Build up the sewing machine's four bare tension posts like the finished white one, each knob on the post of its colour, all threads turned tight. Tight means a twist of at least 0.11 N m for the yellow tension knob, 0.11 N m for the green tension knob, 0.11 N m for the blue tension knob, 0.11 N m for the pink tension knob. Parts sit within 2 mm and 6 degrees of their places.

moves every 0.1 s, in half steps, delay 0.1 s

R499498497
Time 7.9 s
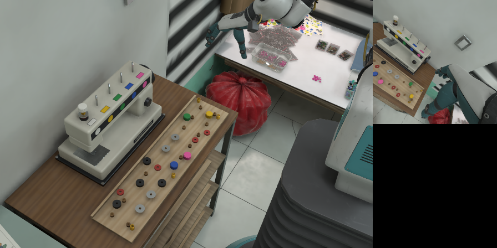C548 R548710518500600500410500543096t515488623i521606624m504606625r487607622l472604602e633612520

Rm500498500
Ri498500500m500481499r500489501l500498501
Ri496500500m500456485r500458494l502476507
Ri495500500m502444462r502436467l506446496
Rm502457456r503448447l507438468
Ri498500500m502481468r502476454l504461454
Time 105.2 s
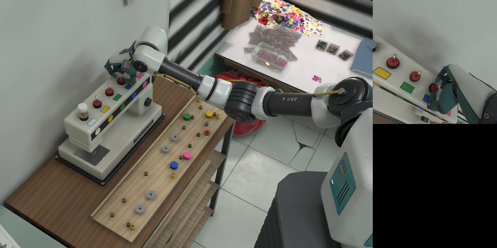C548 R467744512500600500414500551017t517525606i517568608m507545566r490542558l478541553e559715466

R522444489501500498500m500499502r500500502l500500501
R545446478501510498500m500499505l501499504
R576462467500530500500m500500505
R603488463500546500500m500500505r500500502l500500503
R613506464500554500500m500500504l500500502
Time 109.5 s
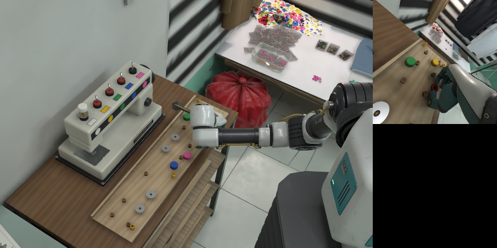C548 R542797506500600500549500587010t518529606i518564608m507544574r490540566l479539560e607739461

Ri500495500
Rt500498500i500499499
R501498498t500501499i500498498m500500499r500500499l500500499
Rt500502498m500500497r500500497l501500497
Rt500504499i500496499
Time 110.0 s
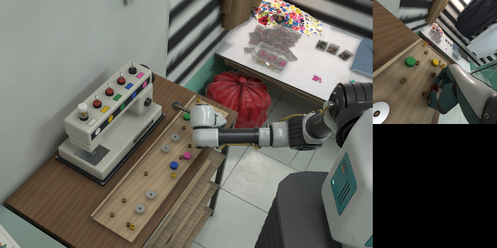C548 R542797506500600500549500587009t517529606i518562607m507544573r490540565l479539559e607739461

Ri501495499m500500497r500500497
R501494498m500500497r500500497l501500497
R501490498m500500497
R498478499m500500497r500500497
R493462501m500500497l500501498
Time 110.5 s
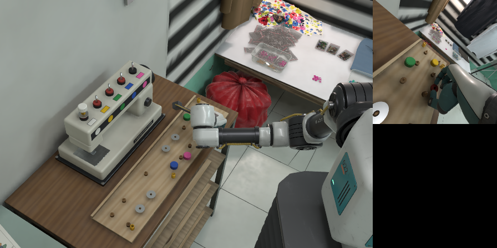C548 R542796506500600500549500587008t517530607i518561608m507544569r491540561l479539555e607739461

R485446503500498500500
R471436508500494500500m500500497r499501498
R455430513500480500500
R439428518500462500500m500501499l500501499
R430428522500448500500
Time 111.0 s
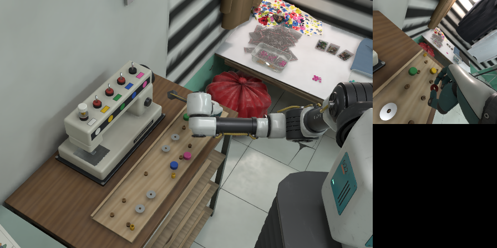C548 R534782509500600500538500592008t518530607i518562608m507544564r490541558l479540553e603735467

R427428523500442500500r500502499l500501499
R427428523500442500500
R429428524502442501500
R432424523501442503500
R436424523499442502500
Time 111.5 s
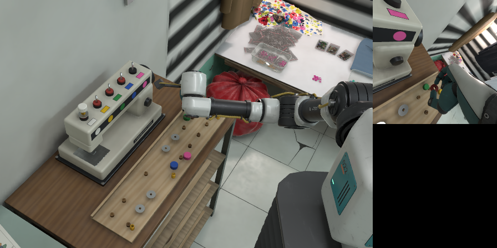C548 R518767514501600500497500600008t518530607i518562608m507545565r490542557l478541552e599730473

R436422523500442500500
R434422522500442500500
R433422521502444501500
R433424521499444502500
R428428521499442502500
